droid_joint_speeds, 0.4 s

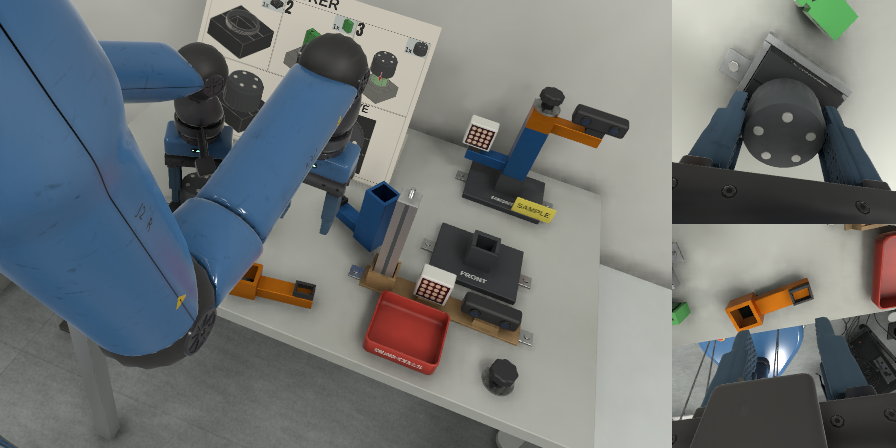R joints -1 11 96 0 -107 -6, 502 -206 966, 0 0 -100, 12 -99 0, 52. L joints -25 31 45 0 -76 55, 548 -2 851, -1 0 -100, -50 86 0, 59. Torso joints 815. Base. Camera -24 -407 1529, 67 20 -71, 44 -88 17

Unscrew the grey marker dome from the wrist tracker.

[0.00, 0.00, 0.00, 0.00, 0.00, 0.00, 0.44, 0.00, -0.01, 0.02, 0.00, -0.01, 2.10, 0.47, 0.000, 0.000, 0.000, 0.000]
